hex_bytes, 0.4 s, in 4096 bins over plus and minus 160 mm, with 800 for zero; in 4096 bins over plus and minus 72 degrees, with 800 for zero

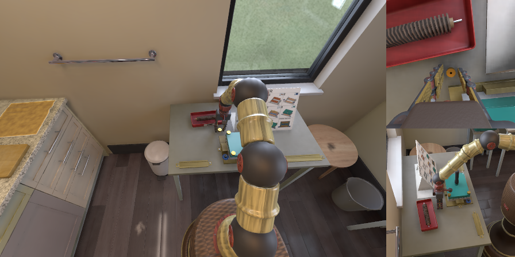R 192 926 695, 0 100 0, 100 0 -3, 40. Base. Camera 951, 0 80 60, 100 0 0

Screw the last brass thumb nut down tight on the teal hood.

800800807800800800E17800800800
